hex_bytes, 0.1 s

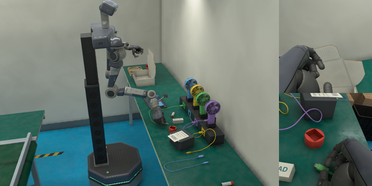R 152 1043 1650, 45 89 -5, -11 0 -99, 1, tips 19 35 107, 18 58 108, 6 45 62, -10 44 56, -22 42 51. L -21 746 2382, 46 88 -7, -78 36 -51, 17, tips 17 -25 106, 17 -70 108, 6 -44 74, -10 -41 66, -21 -39 60. Base. Camera 1051, -2 43 90, 100 4 0

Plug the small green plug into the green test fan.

7F680080A80A7F97FFFFF800800800800800800800800800800800800800800800800800800800800800D33800800800800800800800800800800800800800800800800800800
